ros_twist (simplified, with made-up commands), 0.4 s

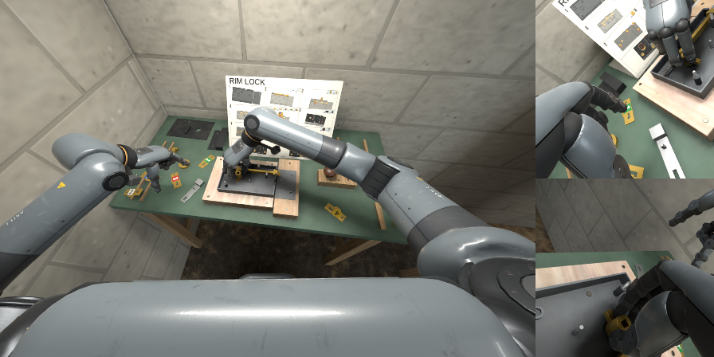R 495 102 917, 1 6 -100, -45 89 5, 13, tips 17 31 123, 25 62 124, 6 60 125, -14 42 56. L 445 303 986, 0 1 -100, -90 43 1, 70, tips 17 12 122, 29 -105 124, 6 -44 76, -13 -40 66. Base. Camera 121 -1 1452, 55 -1 -84, -1 -100 0

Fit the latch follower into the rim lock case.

right_twist: {linear: {x: 0.000, y: 0.000, z: 0.000}, angular: {x: 0.00, y: 0.00, z: 0.00}}
right_gripper: {position: 0.015}
right_thumb: {thumb_x: -0.003, thumb_y: -0.041, thumb_z: 0.012}
right_index: {index_x: 0.001, index_y: 0.019, index_z: 0.005}
right_middle: {middle_x: 0.000, middle_y: 0.025, middle_z: 0.010}
right_ring: {ring_x: 0.000, ring_y: 0.000, ring_z: 0.000}
left_twist: {linear: {x: 0.000, y: 0.000, z: 0.000}, angular: {x: 0.00, y: 0.00, z: 0.00}}
left_gripper: {position: 0.045}
left_thumb: {thumb_x: 0.000, thumb_y: -0.050, thumb_z: 0.004}
left_index: {index_x: -0.004, index_y: 0.033, index_z: 0.003}
left_middle: {middle_x: 0.000, middle_y: 0.000, middle_z: 0.000}
left_ring: {ring_x: 0.000, ring_y: 0.000, ring_z: 0.000}
cmd_vel: {linear: {x: 0.000, y: 0.000}, angular: {z: 0.000}}
